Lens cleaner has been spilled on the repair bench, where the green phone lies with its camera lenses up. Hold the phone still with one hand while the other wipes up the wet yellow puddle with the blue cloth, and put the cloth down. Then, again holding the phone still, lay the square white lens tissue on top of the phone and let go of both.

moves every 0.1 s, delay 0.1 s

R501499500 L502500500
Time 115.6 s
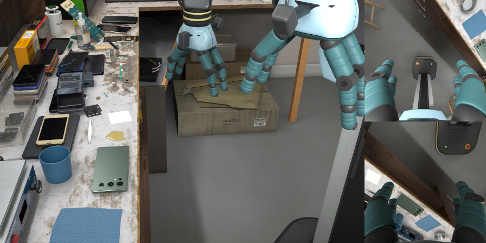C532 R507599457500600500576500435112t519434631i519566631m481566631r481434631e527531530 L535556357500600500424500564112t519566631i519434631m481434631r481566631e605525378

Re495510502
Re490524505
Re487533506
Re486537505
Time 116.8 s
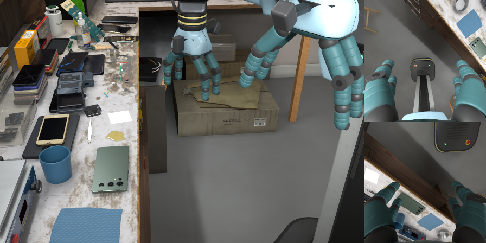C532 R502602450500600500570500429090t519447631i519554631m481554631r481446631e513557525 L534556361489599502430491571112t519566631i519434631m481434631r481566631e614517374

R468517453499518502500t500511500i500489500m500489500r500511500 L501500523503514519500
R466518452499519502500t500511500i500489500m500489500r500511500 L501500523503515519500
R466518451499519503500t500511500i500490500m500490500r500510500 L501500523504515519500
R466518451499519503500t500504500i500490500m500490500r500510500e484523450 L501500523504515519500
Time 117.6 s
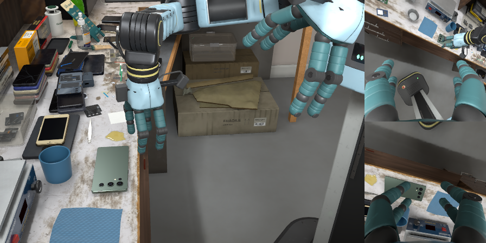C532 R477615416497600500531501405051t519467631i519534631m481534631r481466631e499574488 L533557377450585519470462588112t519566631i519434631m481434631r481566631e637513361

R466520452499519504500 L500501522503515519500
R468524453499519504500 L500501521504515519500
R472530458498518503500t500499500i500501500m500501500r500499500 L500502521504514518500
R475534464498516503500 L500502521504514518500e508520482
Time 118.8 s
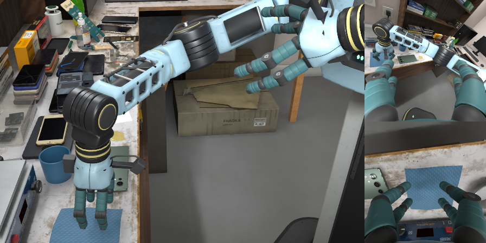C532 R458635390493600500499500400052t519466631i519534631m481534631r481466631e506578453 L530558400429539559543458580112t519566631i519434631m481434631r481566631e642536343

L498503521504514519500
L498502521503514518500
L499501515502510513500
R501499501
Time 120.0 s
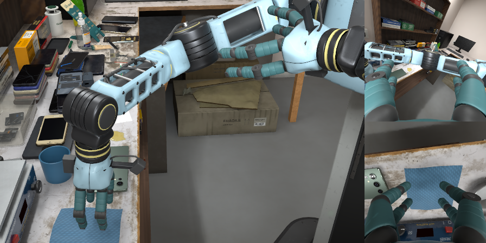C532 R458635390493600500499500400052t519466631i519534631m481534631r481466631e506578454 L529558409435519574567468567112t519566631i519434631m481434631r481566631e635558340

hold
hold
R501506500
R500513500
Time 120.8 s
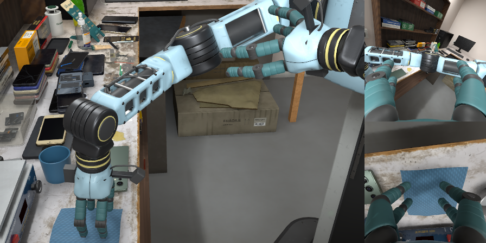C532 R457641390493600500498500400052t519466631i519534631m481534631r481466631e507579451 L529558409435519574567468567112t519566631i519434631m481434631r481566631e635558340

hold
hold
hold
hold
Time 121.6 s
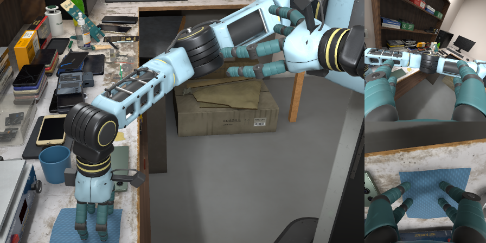C532 R457643390493600500499500400048t519468631i519532631m481531631r481469631e508580450 L530558409435519574567468567112t519566631i519434631m481434631r481566631e635559340

Rt500505500i500495500m500495500r500505500
Rt500505500i500495500m500494500r500505500
Rt500505500i500495500m500494500r500506500
Rt500505500i500495500m500494500r500506500
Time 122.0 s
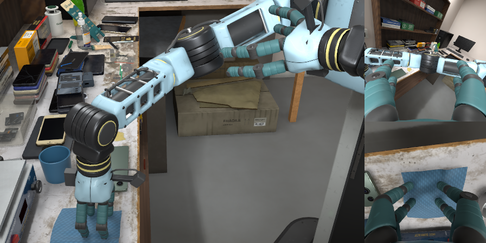C532 R457643390493600500499500400039t519472631i519528631m481525631r481474631e508580450 L530558409435519574567468567112t519566631i519434631m481434631r481566631e635559340

Rt500505500i500494500m500494500r500506500
Rt500505500m500494500r500506500
Rt500505500i500494500m500494500r500506500
Rt500505500i500494500m500494500r500506500
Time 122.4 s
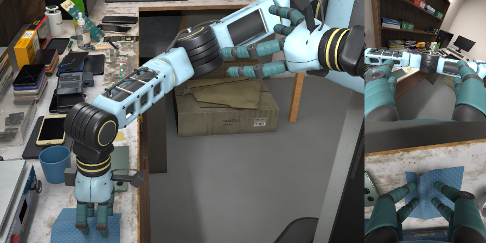C532 R457643390493600500499500400029t519478631i519523631m481518631r481481631e508580450 L530558409435519574567469567112t519566631i519434631m481434631r481566631e635559340

Rt500505500m500494500r500506500
Rt500505500i500494500m500494500r500506500
Rt500504500i500494500m500494500r500506500
Rt500504501m500494500r500506500
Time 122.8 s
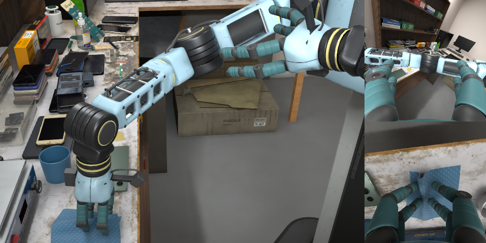C532 R457643390493600500499499400018t519484631i519518631m481511631r481488631e508580450 L530558409435519574567468567112t519566631i519434631m481434631r481566631e635559340

Rt500504501i500494500m500494500r500506500
Rt500505500i500494500m500494500r500506500
Rt500505500i500494500m500494500r500506500
Rt500505500i500494500m500493499r500507499
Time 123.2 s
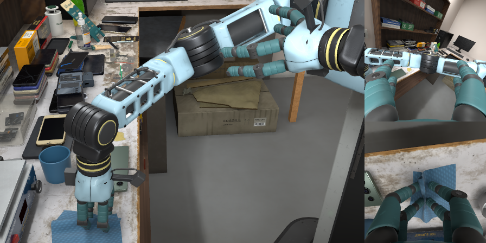C532 R457643390493600500499500400007t519489631i519512631m481508632r481492632e508580450 L530558409435519574567469567112t519566631i519434631m481434631r481566631e635559340

Rt500505500i500494500m500492498r500508498
Rt500505500i500494500m500496498r500505498
Rt500505500i500494500
Rt500502499i500497499m500493497r500507497
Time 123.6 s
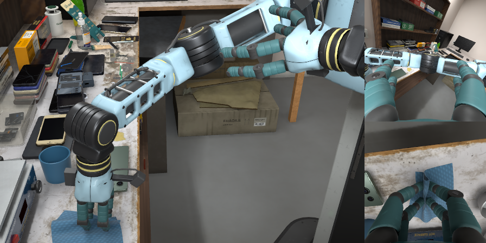C532 R457642390493600500499499400000t518493632i519509632m481508633r481492633e508580450 L530558409435519574567469567112t519566631i519434631m481434631r481566631e635559340

Rt500511495i500483492m500478490r500521490
Rt500520488i500470481m500466479r500533479
Rt500526483i500462472m500458469r500541469
hold
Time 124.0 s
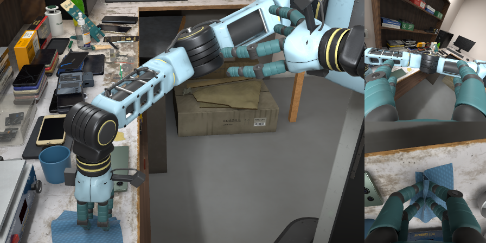C532 R457642390493600500499499400000t518493632i519508632m481507633r481492633e508580450 L530558409435519574567468567112t519566631i519434631m481434631r481566631e635559340

hold
Ri500463473
Rt500526484
hold
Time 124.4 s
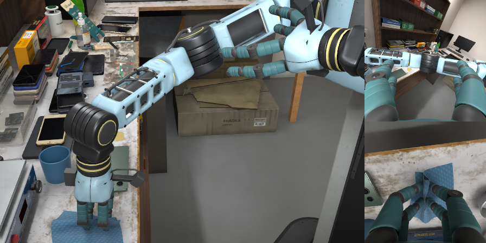C532 R457642389493600499499499400000t518493631i519508632m481507633r481492633e508580450 L530558409435519574567469567112t519566631i519434631m481434631r481566631e635559340

hold
R501491505
R501478510
R500463515500500500500
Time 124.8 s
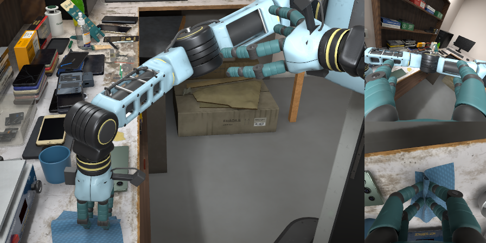C532 R457640391493600500498500400000t518493631i519508632m481507633r481492633e507580453 L529558409435519574567468567112t519566631i519434631m481434631r481566631e635559340

R500457523
R500460536500500499500
R500467549 L499500502
R500477558501500498500 L489501507501498501500
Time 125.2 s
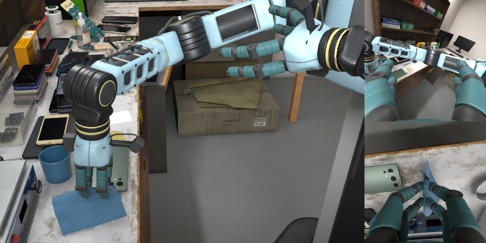C532 R457627399493600499499499400000t518493631i519508632m481507633r481492633e502578463 L530558409435519574567468567112t519566631i519434631m481434631r481566631e635558340

R499485562 L476503513501496502500
R499491564501500498500 L465504520502494503500
R500495565 L457505523502492504500
R500496565501500498500e505486557 L453506525502491505500
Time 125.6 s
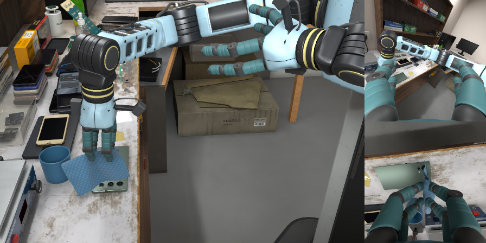C532 R457622424494600499499499400000t518493631i519508632m481507633r481492633e500576490 L518559415431515571564469570112t519566631i519434631m481434631r481566631e625558344

R500496565 L451506526502491506500
R500494564500500497500 L451506527503491506500
R500490563 L451506527503491505500
R500482561 L451506527503490505500
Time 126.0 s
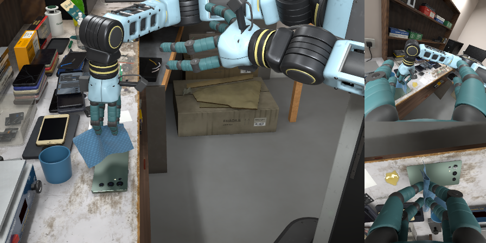C532 R457621447496600499499499400000t518493631i519508632m481507633r481492633e504569509 L499561425423508564559471575112t519566631i519434631m481434631r481566631e610560355

R500473557 L452505526502491505500
R501461549501500498500 L456505524501493504500
R501452539 L461504520
R501444527 L468503516
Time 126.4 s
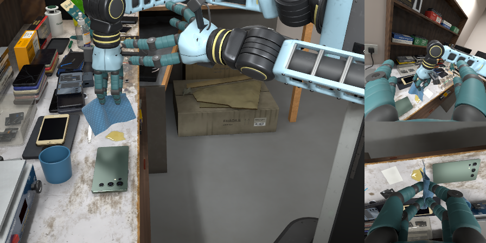C532 R456609465497600499499499400000t518493631i519508632m481507633r481492633e510560521 L482563434419504558555472579112t519566631i519434631m481434631r481566631e598565370

R501441517 L476503512
R501447508500501498500 L486502508
R501456503
R502464500
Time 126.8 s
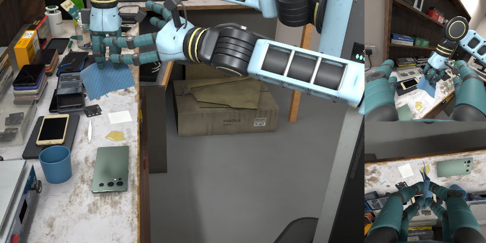C532 R456590469499600499498499400000t518493631i519508632m481507633r481492633e510559520 L475564437418504557554472579112t519566631i519434631m481434631r481566631e593568380

R502468500e492502485
R502474499e494494490 Le499500501
R501480500e496494491
R501485500501499500500
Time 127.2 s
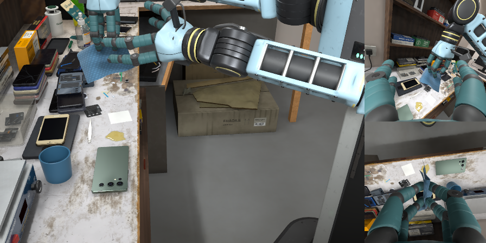C532 R456581469499600499498499400000t518493631i519508632m481507633r481492633e508558517 L475564437418504557554472579112t519566631i519434631m481434631r481566631e593568380

R501487500
R502486500e500489496
R502485501e501487497
R502485501e502481500 Le498498501
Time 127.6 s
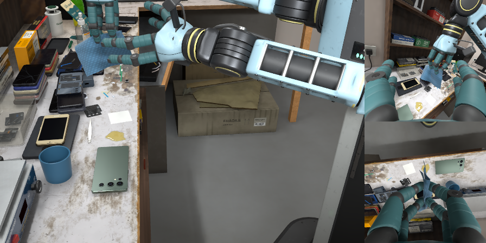C532 R456576469499600500499500400000t518493631i519508632m481507633r481492633e507555516 L475564437418504557554472579112t519566631i519434631m481434631r481566631e593568380

R501485501500501500500e502482499
R501481501e503479498
R502475500e503475495 L502499500
R501474501500500500500e504475495
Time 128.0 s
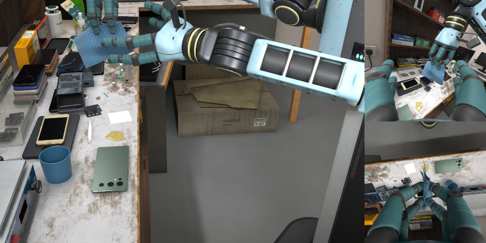C532 R456570469500600500498500400000t518493631i519508632m481507633r481492633e508548515 L475564437418504557554472579112t519566631i519434631m481434631r481566631e593567380

R502482501
hold
hold
hold
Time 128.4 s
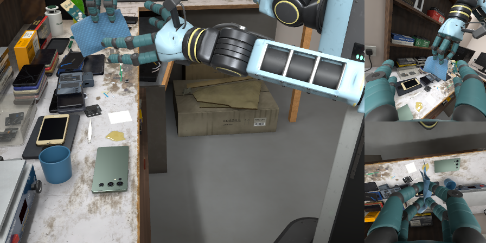C532 R456565469500600500498500400000t518493631i519508632m481507633r481492633e509543514 L475564437418504557554472579112t519566631i519434631m481434631r481566631e593567380

hold
hold
hold
R502499500 L503498500
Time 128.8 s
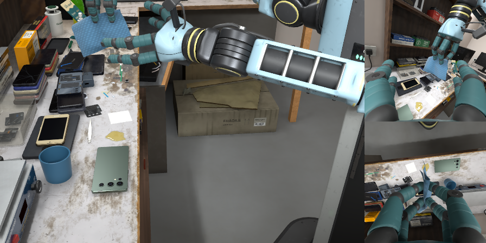C532 R456565469500600500498500400000t518493631i519508632m481507633r481492633e509543514 L475564437418504557554472579112t519566631i519434631m481434631r481566631e593567380

hold
hold
L503499500
R502499500
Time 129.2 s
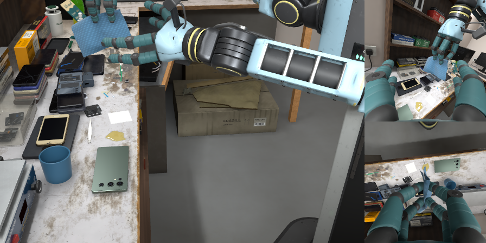C532 R456565469500600500498500400000t518493631i519508632m481507633r481492633e509543514 L476564437418504557554472579112t519566631i519434631m481434631r481566631e593567379

hold
hold
hold
hold
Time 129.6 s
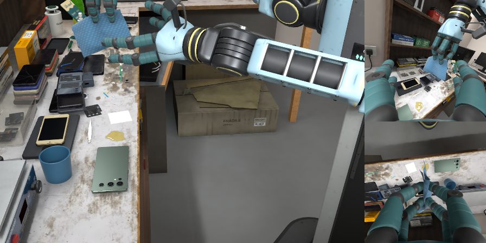C532 R456565469500600500498500400000t518493631i519508632m481507633r481492633e509543514 L476564437418504557554472579112t519566631i519434631m481434631r481566631e593567379

hold
hold
hold
hold
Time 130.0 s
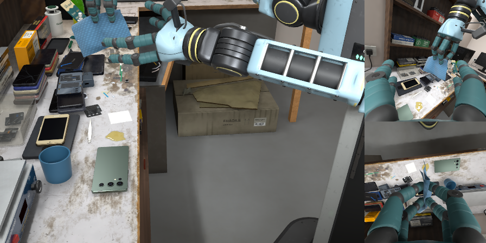C532 R456565469500600500498500400000t518493631i519508632m481507633r481492633e509543514 L476564437418504557554472579112t519566631i519434631m481434631r481566631e593567379

hold
R502500500
R502503500e499504499 L502502500e499504502
R502508500e499509499 L502507500e499509502
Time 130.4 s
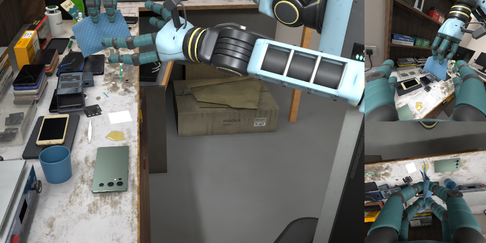C532 R456566469500600500498500400000t518493631i519508632m481507633r481492633e509544514 L476564437418504557554472579112t519566631i519434631m481434631r481566631e593567379

R502513501e500514499 L502513500e499515502
R502518500e500519499 L502519500e499520502
R502523500e500523499 L502523500e499525502
R502527500e499527500 L502527500e499529503
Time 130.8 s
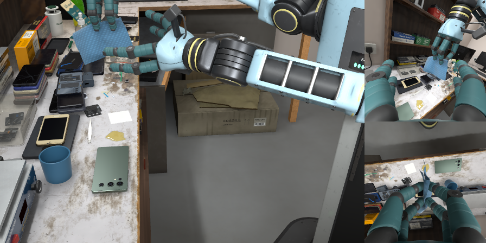C532 R456572469500600500498500400000t518493631i519508632m481507633r481492633e509550514 L476571437418504557554472579112t519566631i519434631m481434631r481566631e593573379

R501530501e499529501 L502530500e499531503
R501528501e499527501 L502528501e499529503
R502524500e500523500 L502524501e499525502
R502522500e500522499 L502522500e499524502
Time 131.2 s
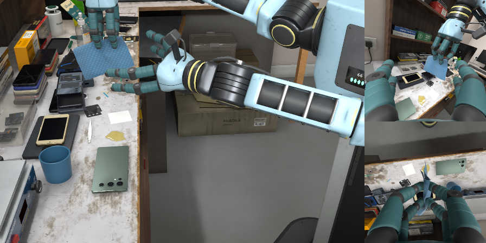C532 R456582469500600500498500400000t518493631i519508632m481507633r481492633e509558515 L476580437418504557554472579112t519566631i519434631m481434631r481566631e593581379

R502523500e500524499 L502523500e499525502
R502524500e500525499 L502525500e499527502
R502527500e500527499 L502527500e499528502
R502527500e500527499 L502527500e499529502
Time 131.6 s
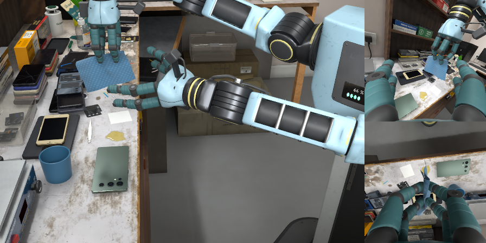C532 R456591469500600500498500400000t518493631i519508632m481507633r481492633e509567515 L476589437418504557554472579112t519566631i519434631m481434631r481566631e593590379

R501527500e499528499 L502527500e499529502
R501525500e499526499 L502525500e499527502
R502523501e500524499 L502523500e499525502
R502523501e500524499 L502523500e499525502
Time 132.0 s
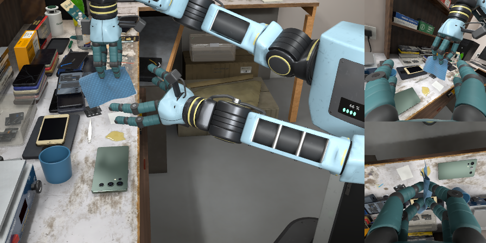C532 R456602469500600500498500400000t518493631i519508632m481507633r481492633e509579515 L476600437418504557554472579112t519566631i519434631m481434631r481566631e593602379

R502526500e500526499 L502525501e499527502
R501527500e500527499 L502526501e499528502
R501527500e500527499 L502527500e499529502
R502526500e500527499 L502527500e499529502
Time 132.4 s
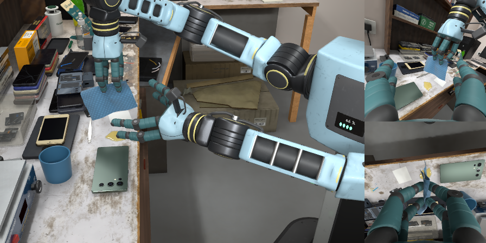C532 R456611469500600500498500400000t518493631i519508632m481507633r481492633e509589515 L476610437418504557554472579112t519566631i519434631m481434631r481566631e593612379

R502526500e500527499 L502526500e499528502
R502526500e500527499 L502526500e499528502
R501526500e500527499 L502526500e499528502
R501526500e500527499 L502526500e499528502
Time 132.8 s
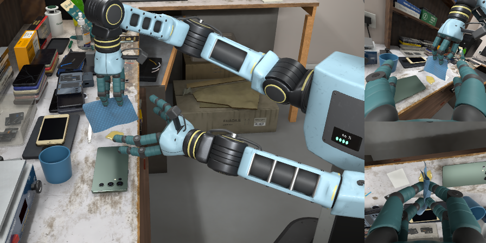C532 R457620469500600500498500400000t518493631i519508632m481507633r481492633e509596515 L476618437418504557554472579112t519566631i519434631m481434631r481566631e593620379

R501524500e500526499 L502524500e499526502
R502520501e500523498 L501520500e499523502
R502515501e500518498 L501515501e499518502
R501510500 L502510501
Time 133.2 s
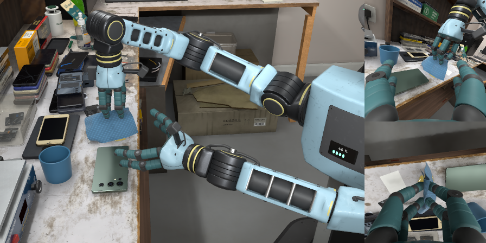C532 R457629469500600500498500400000t518493631i519508632m481507633r481492633e509607515 L476628437418504557554472579112t519566631i519434631m481434631r481566631e593630379

hold
R501501500
hold
hold
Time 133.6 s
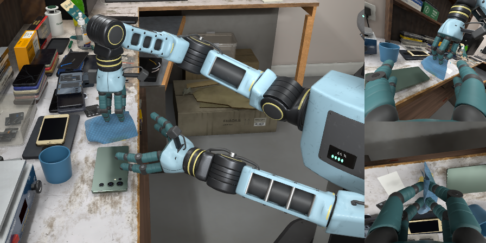C532 R456630469500600500498500400000t518493631i519508632m481507633r481492633e509608514 L476629437418504557554472579112t519566631i519434631m481434631r481566631e593631379

hold
hold
hold
hold
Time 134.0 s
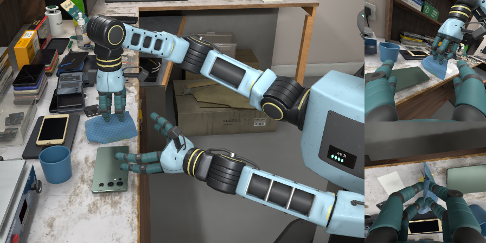C532 R456630469500600500498500400000t518493631i519508632m481507633r481492633e509608514 L476629437418504557554472579112t519566631i519434631m481434631r481566631e593632379

hold
hold
hold
hold
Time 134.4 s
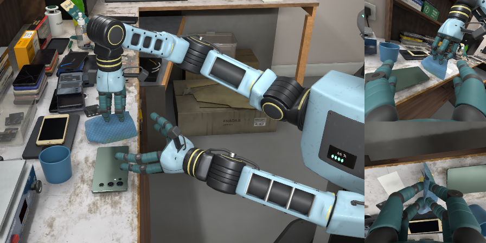C532 R456630469500600500498500400000t518493631i519508632m481507633r481492633e509608514 L476629437418504557554472579112t519566631i519434631m481434631r481566631e593632379

hold
hold
hold
hold
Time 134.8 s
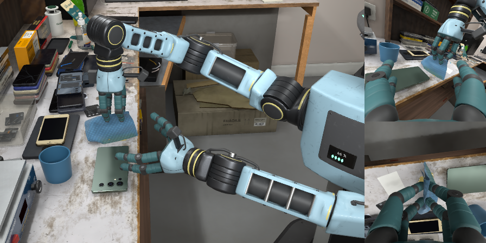C532 R456630469500600500498500400000t518493631i519508632m481507633r481492633e509608514 L476629437418504557554472579112t519566631i519434631m481434631r481566631e593632379

hold
hold
hold
hold
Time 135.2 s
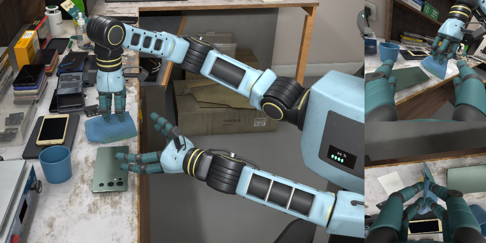C532 R456630469500600500498500400000t518493631i519508632m481507633r481492633e509608514 L476629437418504557554472579112t519566631i519434631m481434631r481566631e593632379

hold
hold
hold
hold
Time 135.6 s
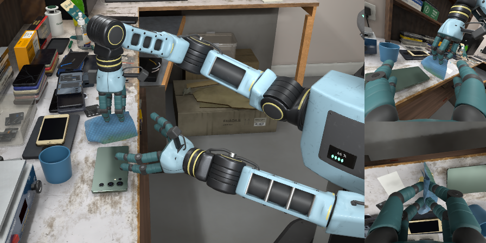C532 R456630469500600500498500400000t518493631i519508632m481507633r481492633e509608514 L476629437418504557554472579112t519566631i519434631m481434631r481566631e593632379

hold
hold
hold
hold
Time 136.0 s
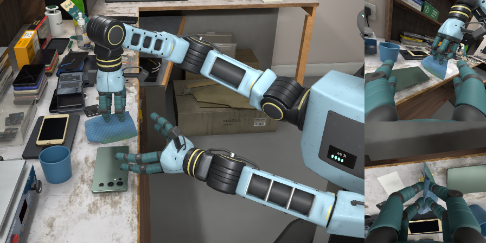C532 R456630469500600500498500400000t518493631i519508632m481507633r481492633e509608514 L476629437418504557554472579112t519566631i519434631m481434631r481566631e593632379

hold
hold
hold
hold
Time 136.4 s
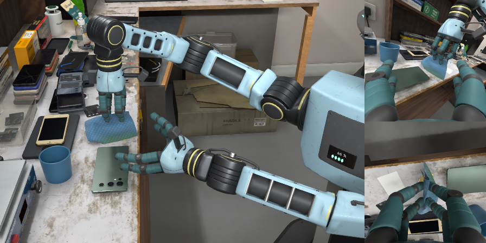C532 R456630469500600500498500400000t518493631i519508632m481507633r481492633e509608514 L476629437418504557554472579112t519566631i519434631m481434631r481566631e593632379

hold
hold
hold
hold
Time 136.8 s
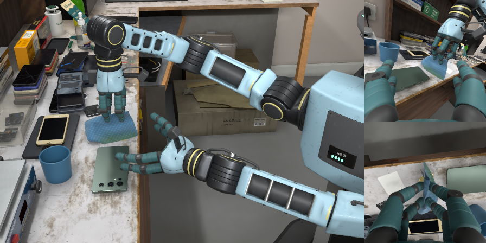C532 R456630469500600500498500400000t518493631i519508632m481507633r481492633e509608514 L476629437418504557554472579112t519566631i519434631m481434631r481566631e593632379

hold
hold
hold
hold
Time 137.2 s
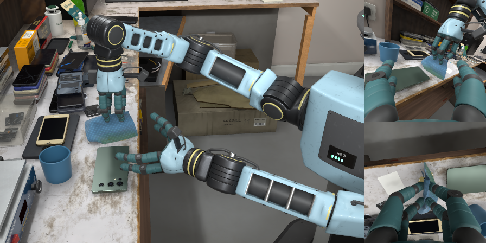C532 R456630469500600500498500400000t518493631i519508632m481507633r481492633e509608514 L476629437418504557554472579112t519566631i519434631m481434631r481566631e593632379

hold
hold
hold
hold
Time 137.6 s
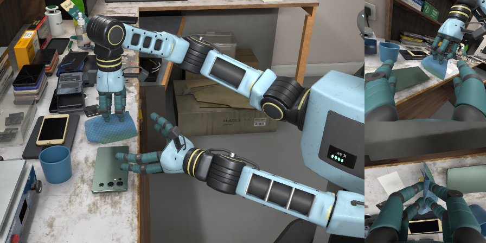C532 R456630469500600500498500400000t518493631i519508632m481507633r481492633e509608514 L476629437418504557554472579112t519566631i519434631m481434631r481566631e593632379

hold
hold
hold
hold
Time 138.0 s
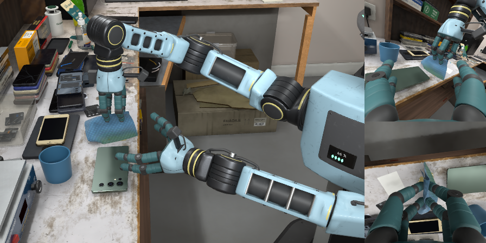C532 R456630469500600500498500400000t518493631i519508632m481507633r481492633e509608514 L476629437418504557554472579112t519566631i519434631m481434631r481566631e593632379

hold
hold
hold
hold
